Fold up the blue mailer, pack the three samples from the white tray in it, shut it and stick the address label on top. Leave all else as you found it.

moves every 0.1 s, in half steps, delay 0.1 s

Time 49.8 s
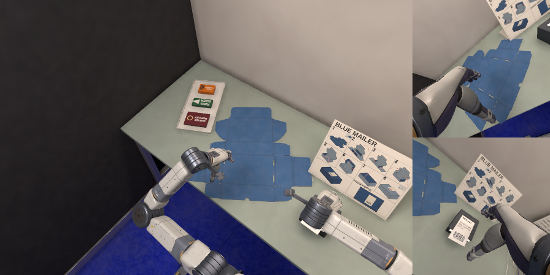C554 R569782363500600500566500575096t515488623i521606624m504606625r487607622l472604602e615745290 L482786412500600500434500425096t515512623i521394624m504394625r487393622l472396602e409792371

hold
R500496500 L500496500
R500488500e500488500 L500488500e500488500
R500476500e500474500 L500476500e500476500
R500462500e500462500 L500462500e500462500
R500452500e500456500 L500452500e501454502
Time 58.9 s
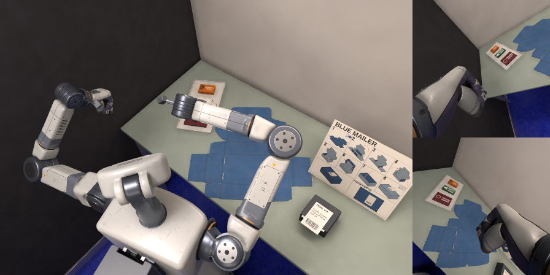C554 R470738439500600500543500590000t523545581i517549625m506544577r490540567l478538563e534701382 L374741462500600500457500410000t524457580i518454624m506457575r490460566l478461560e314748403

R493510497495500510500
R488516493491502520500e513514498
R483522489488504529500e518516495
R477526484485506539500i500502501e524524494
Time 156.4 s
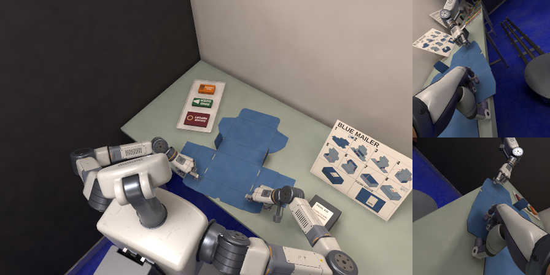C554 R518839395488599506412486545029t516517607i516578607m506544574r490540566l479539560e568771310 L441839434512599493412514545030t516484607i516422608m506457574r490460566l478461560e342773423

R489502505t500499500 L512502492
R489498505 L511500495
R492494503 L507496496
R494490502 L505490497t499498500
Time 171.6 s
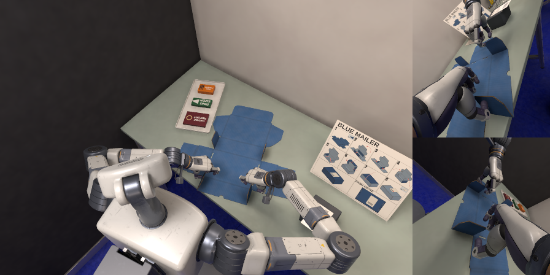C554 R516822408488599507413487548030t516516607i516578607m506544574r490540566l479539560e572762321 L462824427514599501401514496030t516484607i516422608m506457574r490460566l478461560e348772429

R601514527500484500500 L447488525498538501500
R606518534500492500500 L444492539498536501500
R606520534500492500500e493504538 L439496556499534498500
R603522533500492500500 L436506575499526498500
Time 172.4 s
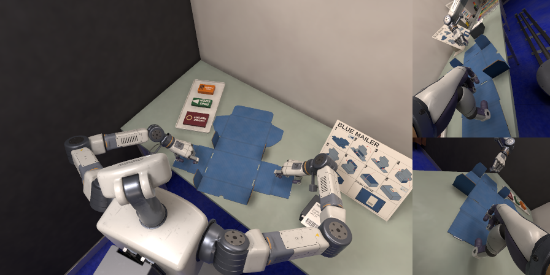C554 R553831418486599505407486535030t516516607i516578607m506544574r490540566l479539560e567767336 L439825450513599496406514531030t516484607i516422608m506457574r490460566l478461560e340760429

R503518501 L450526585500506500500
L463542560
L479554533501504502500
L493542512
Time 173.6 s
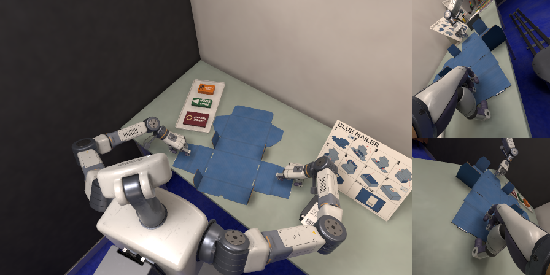C554 R553839418487599504407486535030t516516607i516578607m506544574r490540566l479539560e566770337 L430839465513599494407514535030t516484607i516422608m506457574r490460566l478461560e346767430

R486502504 L513502494
R484500505 L515502493
R489498505 L511498495
R492494503 L509494496
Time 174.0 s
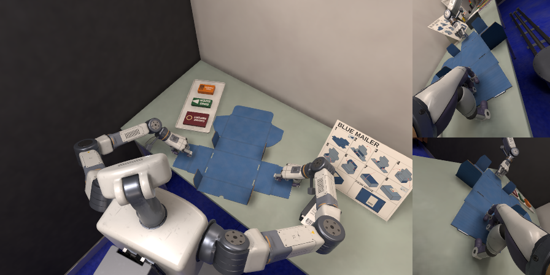C554 R551839419488599504407487535031t515515607i516578607m506544574r490540566l479539560e566770337 L431839465512599495407513535030t516485607i516422608m506457574r490460566l478461560e346767430

R492486503t501503499 L508488497
R493478504 L508480497t500498500e496484505
R489470505 L509468496t500497499e496484505
R484462505501500502500t499504498 L515460493e496484505
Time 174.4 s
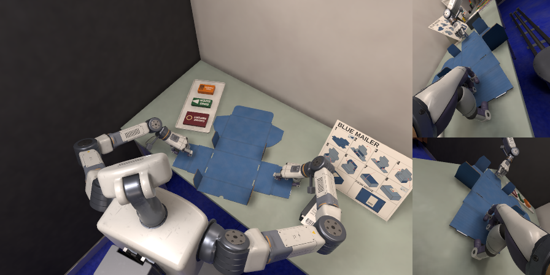C554 R551837419488599504407487535032t517514608i516578607m506544574r490540566l479539560e566769336 L432837465512599495407513535032t516486608i516422608m506457574r490460566l478461560e346766430

R478452510t499505498 L524452489t499496498e499486506
R468448513501500502500 L532450487t499495498e501482509
R458450516t498505497 L543450482t499494497
R453460519t498505497e504484507 L547460481t498494497
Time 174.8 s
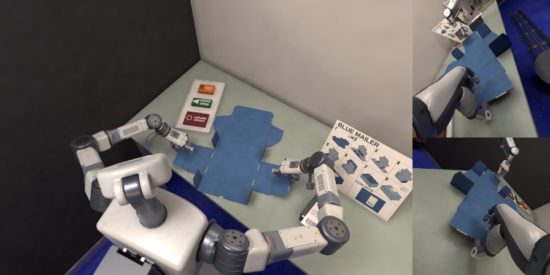C554 R547827420488599505408487536031t517515607i516578607m506544574r490540566l479539560e568765335 L435827463512599495407513535032t517486608i516422608m506457574r490460566l478461560e345762432

R468478513t499502499 L533476488
R493492504t500498501 L509490499t500501500
R516514492t500497501 L482514505t501503501
R535530487 L464532511
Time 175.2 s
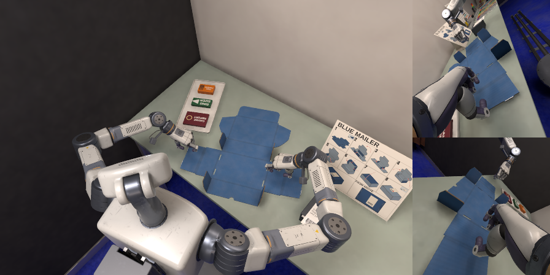C554 R542823423487599505407486535028t516518606i516578607m506544574r490540566l479539560e569764336 L440823461513599495407514535027t515481606i516422608m506457574r490460566l478461560e346761433

R542546484 L459546514499500498500t500502501
R539548487501500504500t500499500 L463548517499500496500
R538538485504500514500 L462538515494500487500
R539520487509500521500 L459522514491500479500
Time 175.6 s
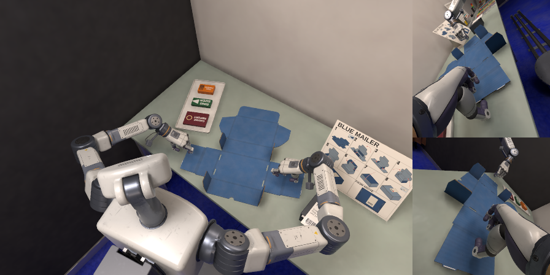C554 R550832420485599505408484535029t516516607i516578607m506544574r490540566l479539560e567768335 L433832464515599494408516535029t516484607i516422608m506457574r490460566l478461560e344765430

R527508490508500516500 L472506511494500483500
hold
R502500499 L500500500
L502502499500500500500
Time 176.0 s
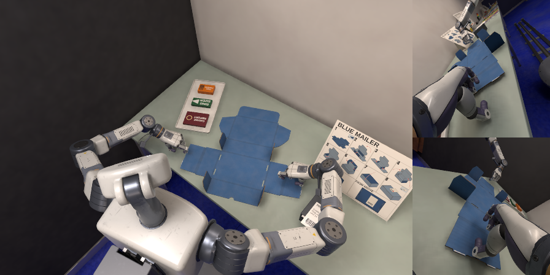C554 R554833418476597509410474534030t516516607i516578607m506544574r490540566l479539560e566770335 L429833466524597490410526534029t516484607i516422608m506457574r490460566l478461560e343766428

hold
hold
R531506492495506489500 L506504491503498508500
R558514486491510479500 L512510482505496516500
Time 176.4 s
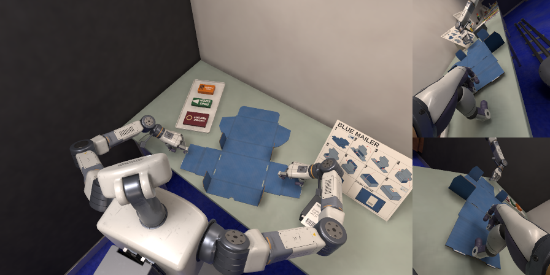C554 R554833418477597509410475535030t516516607i516578607m506544574r490540566l479539560e567769335 L429834466524597491410525534029t516484607i516422608m506457574r490460566l478461560e343766428

R556528487492510481500e506486498 L514514481506496517500
R524536494496504491500 L509516485506496513500
R497528502498500497500 L505516492
R478510507 L501516497502498503500
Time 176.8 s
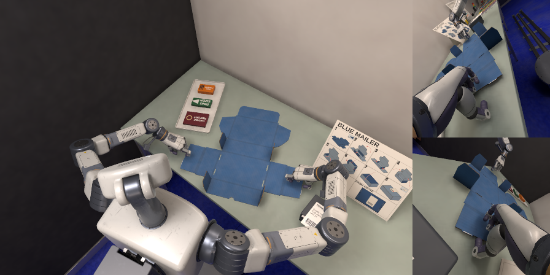C554 R563839416487599506410486540030t516516607i516578607m506544574r490540566l479539560e567769335 L431836462514599495407515533029t516484607i516422608m506457574r490460566l478461560e343765429

R469502508500496500500 L500516500
R466502510500494500500 L500516500
R466502510500494500500
R466500510500494500500
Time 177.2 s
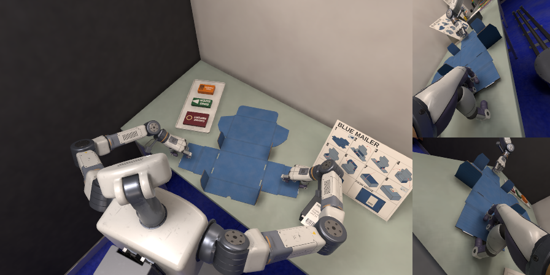C554 R557839418487599505408486538030t516516607i516578607m506544574r490540566l479539560e566769336 L431839462513599496406514532029t516484607i516422608m506457574r490460566l478461560e343766429

R478500507
hold
hold
hold
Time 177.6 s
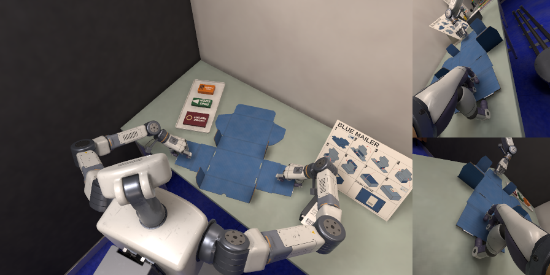C554 R554839419487599505408486536030t516516607i516578607m506544574r490540566l479539560e566770337 L431839462513599496406513532029t516484607i516422608m506457574r490460566l478461560e343766429

R501502502 L509504511497504499500t500501500
L516504518497508499500
R496502505 L521502515
R490502507 L519502504
L513502498
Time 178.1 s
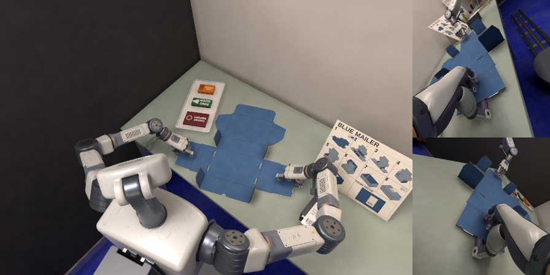C554 R554839419487599505408486536030t516516607i516578607m506544574r490540566l479539560e566770337 L433839465513599495407514535030t517485607i516422608m506457574r490460566l478461560e347768431

R492502503
R493498504 L508498497t499498499
R493494504 L509492496e501492504
R493488504t500502499 L509486496t499497499
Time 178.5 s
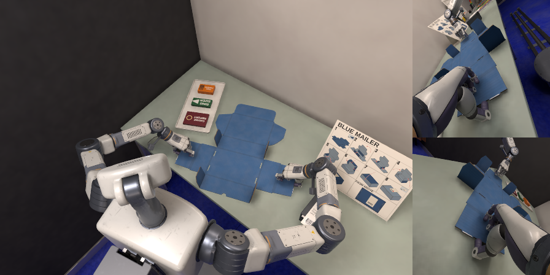C554 R553839419488599505408487536032t516514607i516578607m506544574r490540566l479539560e566770337 L434839465512599495407513535032t517486607i516422608m506457574r490460566l478461560e348767431

R491484504t500503499 L511480495
R488480503 L513476494
R486480504 L515470493t499496499
R485478507t500504499 L519468492t499496498
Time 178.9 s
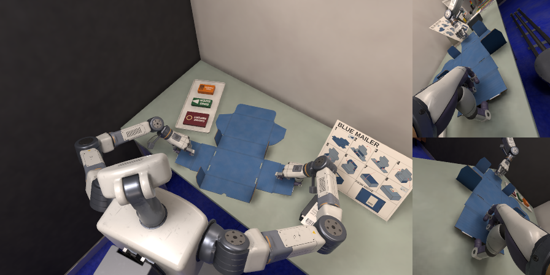C554 R553836419488599505408487536032t516514607i516578607m506544574r490540566l479539560e567769336 L435836464513599495407514535032t516486607i516422608m506457574r490460566l478461560e347766431

R483476506 L522468490
R479472509 L528468489t499496498
R485472507t499500500 L523468492
R485470507t500499500e507484500 L516478495t499500500
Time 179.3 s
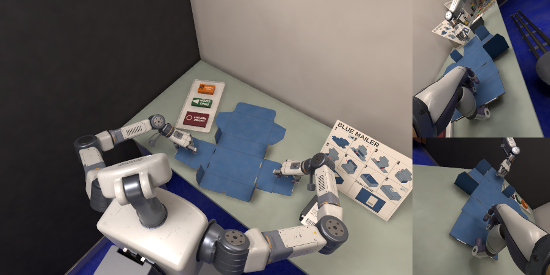C554 R550831421487599505408486536028t516518606i516578607m506544574r490540566l479539560e568767336 L439829463513599494407514535027t515481606i516422608m506457574r490460566l478461560e347764433

R483474506t500498500e506484501 L502492499
R489482505 L486514504t500502501
R496496501 L473530510
R513514494 L467540512t501502500
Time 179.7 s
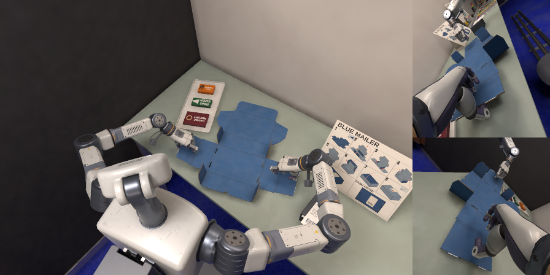C554 R547826422487599505408486536030t516516607i516578607m506544574r490540566l479539560e568765336 L440827463513599494407514535028t515482606i516422608m506457574r490460566l478461560e347763433

R527530490 L468538513501500497500
R533540488 L469530515497500488500
R531540489501498502500 L473518517493500478500t500501500
R532530491506498513500 L481508515492500481500
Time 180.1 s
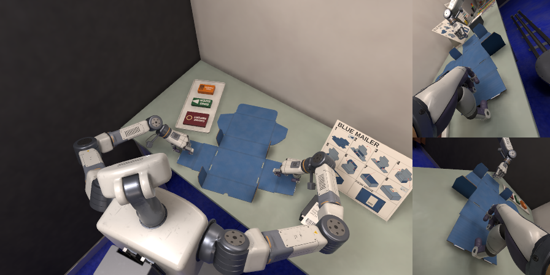C554 R552832420487599505408486536030t516516607i516578607m506544574r490540566l479539560e567767336 L433835466518598493408519535029t516483607i516422608m506457574r490460566l478461560e346767430

R532518494508500523500 L492504505
R525508498
R510504501503500508500 L502500499
hold
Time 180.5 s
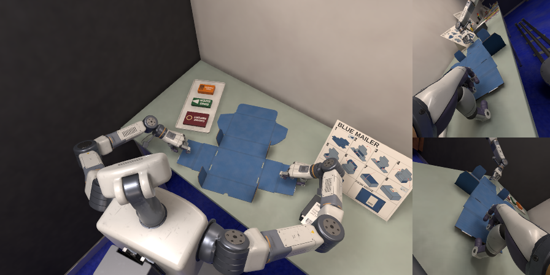C554 R557835419476597509410475535030t516516607i516578607m506544574r490540566l479539560e565770338 L432836467524597490410526534030t516484607i516422608m506457574r490460566l478461560e346768429

hold
hold
R507510503502500503500 L514512503499500496500
R512520507502502506500 L525520505498500494500e525516510
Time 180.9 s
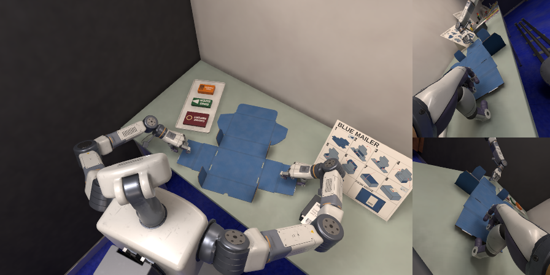C554 R556835419476597509410474534030t516516607i516578607m506544574r490540566l479539560e565771338 L431836467524597490410526534030t516484607i516422608m506457574r490460566l478461560e346768429

R507518510502500506500 L527518504e524512511
R495508510501500502500 L521506503499500498500
R484502508 L518502495
R478502507 L521502491
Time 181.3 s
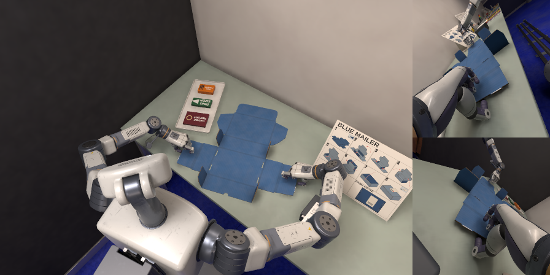C554 R557838421473596511411471534030t516516607i516578607m506544574r490540566l479539560e563772341 L436838467527596489410529534029t516484607i516422608m506457574r490460566l478461560e350771431

R478500510 L524502489
R478498510 L525500491
R481480508e508490495 L519482492
R481460508e514480489 L519462492
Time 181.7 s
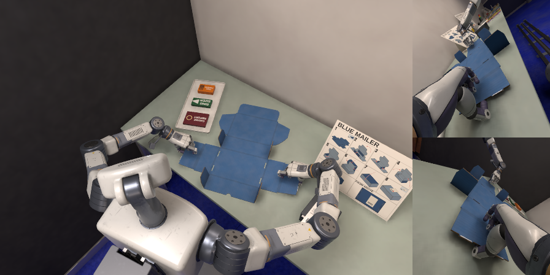C554 R553838422473596510411471535030t516516607i516578607m506544574r490540566l479539560e563772341 L441838466527596489411529534030t516484607i516422608m506457574r490460566l478461560e351771431

R481440508 L520440494501500502500
R473434510499500498500 L527432490
R464430514499500496500 L538428485502500503500
R454430518498500494500 L546430482502500503500
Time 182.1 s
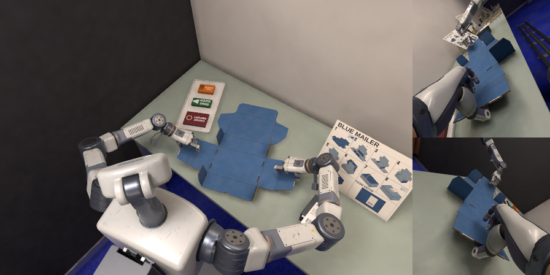C554 R548826424474596510410472535030t516516607i516578607m506544574r490540566l479539560e567767338 L445826464526596490410528534030t516484607i516422608m506457574r490460566l478461560e350766433

R445434522498504497500 L556434480501498504500e517472522
R439438523498508497500e511474502 L561440477501492504500t500499500
R431446526498516497500t499501500e510474501 L568446473501484504500
R426454526498522497500 L571454470501478504500
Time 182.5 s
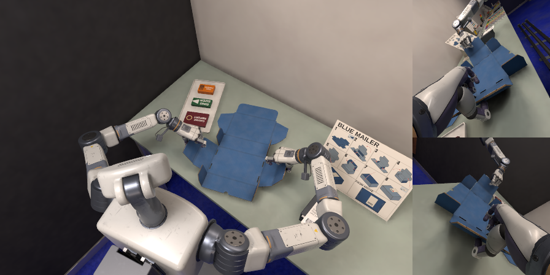C554 R539815428477597509411475537030t516516607i516578607m506544574r490540566l479539560e568764338 L454815461523597491409525533030t516484607i516422608m506457574r490460566l478461560e353762436

R419464526499528498500 L576462467502472503500
R419474526500528500500 L578474466501470502500
R424486526503526501500 L575486465501474497500
R427494524504522502500t501501499 L572496468499478496500
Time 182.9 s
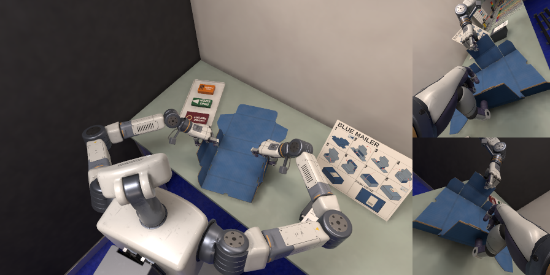C554 R524807433481597512418478552030t515516607i516578607m506544574r490540566l479539560e569761338 L469807454522598496404522517030t516484607i516422608m506457574r490460566l478461560e358759440

R429504522503518505500e495500518 L567502471498482494500
R435504521503516505500 L562504474498484494500t501498498
R459504514502512503500t502503498r500499499 L540504484499488496500t501497498e526504507
R489500502501504502500 L510500493499496498500t501496497
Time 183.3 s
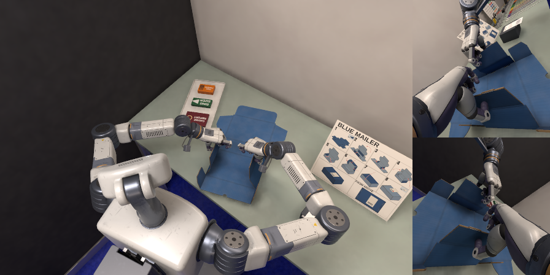C554 R509807438481597516426475562031t515515607i516578607m506544574r490541567l479539560e568760343 L484807448525597499403525504031t515485608i516422608m506457574r490459567l478461560e368760443

R538496482499492498500 L458496513499508503500
R577490464497482495500 L418492525500518507500
R601494453494474494500t500499500 L391496535501524509500t500501500
R606506450493472493500 L389508534501528509500
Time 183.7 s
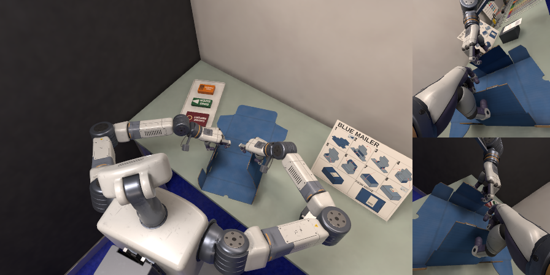C554 R517805434482597515422477558028t517518606i516578607m506544573r490540566l479539560e570759337 L475805451522597498403523510028t516482606i516422608m506456573r490460566l478461560e359757441

R608514454495470492500 L388514537501530509500t500502501
R604512454495470492500t499499500e508486483 L393512534501530509500
R589486454495474492500 L402484525501526509500
R575456458496480493500 L417456518501520509500
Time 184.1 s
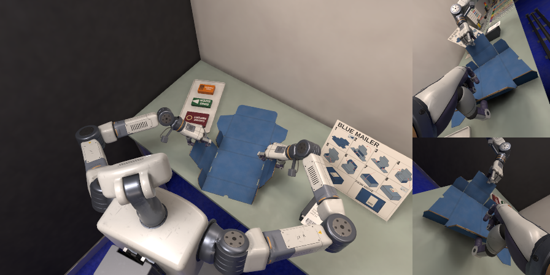C554 R535807426484598508412482544029t516517607i516578607m506544574r490540566l479539560e571759334 L456807457517598496405518527029t516484607i516422608m506457574r490460566l478461560e350756437

R545458473497488495500 L450458511501512504500
R518482488 L479480504
R503498498
hold
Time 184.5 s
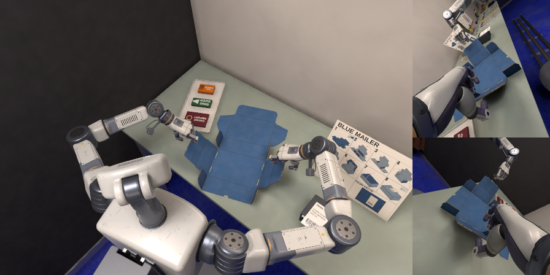C554 R545801420487599505408486536029t516517607i516578607m506544574r490540566l479539560e573754332 L444801459514599495408515536030t516484607i516422608m506457574r490460566l478461560e345753435

hold
Lt500500501i500499502m500500501
Lt501504508i500493510m500499512r500501505l501500501
Lt502514515i502483516m499488533r499499525l501503513
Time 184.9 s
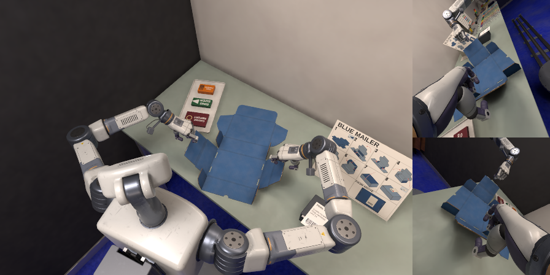C554 R545801420487599505408486536029t516517607i516578607m506544574r490540566l479539560e573754332 L444801459513599494408514536030t516484608i516421609m506457575r490460566l479461560e345752435

Lt499522514i504479513m498458546r496473550l499491538
Lt497523507i505485506m499446537r497442548l493459546
Lt499514501m499457515r499442527l491438528
R500500500 Lt500505500i502496500m500474502r501466506l495450505
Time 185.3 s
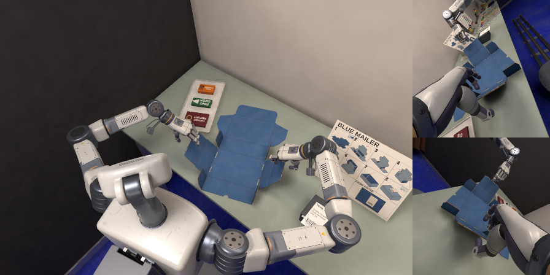C554 R545801420487599505408486536029t516517607i516578607m506544574r490540566l479539560e573754332 L444801459513599494408514536082t515506624i519399625m504420624r487435617l477451600e345752435

Lt500502499i501497499m500488499r501485498l499475494
Lr500491498l501491496
Lt500501500l500495498
Rt501499502i500501503m500500502 Ll500497498
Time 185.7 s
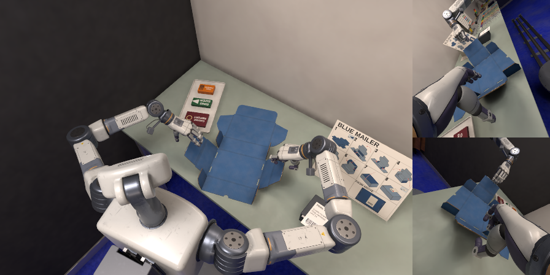C554 R545801420487599505408486536029t516517607i516578607m506544574r490540566l479539560e573754332 L444801459513599494408514536096t515512623i521398625m504394625r488396622l472399604e345752435

Rt502494509i500508511m499501514r500500504l500499501 Lr500499500l500498499
Rt502486515i502518516m498512534r499503528l501498516
Rt499478514i503523512m498542546r496531552l499512540
Rt498478507i505517505m499554534r498562547l494546545
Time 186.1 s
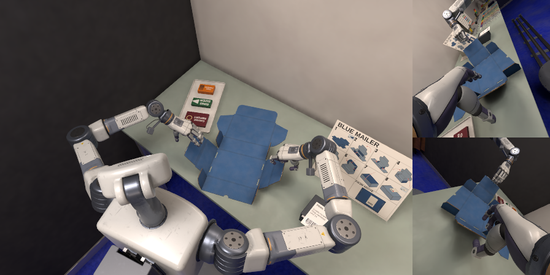C554 R545801420487599505408486536050t518506619i517593622m505549601r489539585l480536570e573754332 L444801459513599494408514536096t515512623i521399626m504394625r488393621l472396602e345752435

Rt500486501m500546515r499561524l492565523
Rt499494499i502502500m500525501r501535503l495547503
Rm500511500r500513498l499523493
Rl500507497
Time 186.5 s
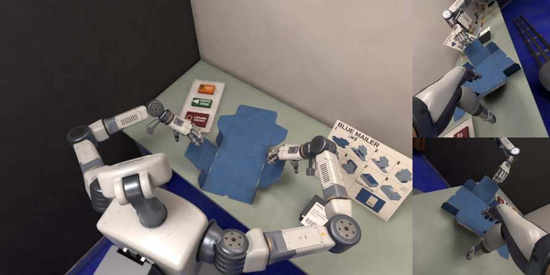C554 R545801420487599505408486536096t516488623i521606624m504603625r488604622l472599605e573754332 L444801459513599494408514536096t516512623i521399626m504394625r488393621l472395602e345752435

Rt499505501i500498501m500498500r500499499l500503499 L501500497501500502500t500495501i500499500m500503500r500503500l500502501
R473500513498508497500t500512501i500488501m500488499r500488500l500493504 L497498466507500503500t499483501i500509500m500512500r500513500l500509505
R432498532496520493500t500508501r500488500 L494494421516498506500m500512500e464474481
R401496545496528491500t500506500i500495500m500495500r500495500l500496502 L490494385523498506500t500488500i500509499m500512500r500512500l501507503
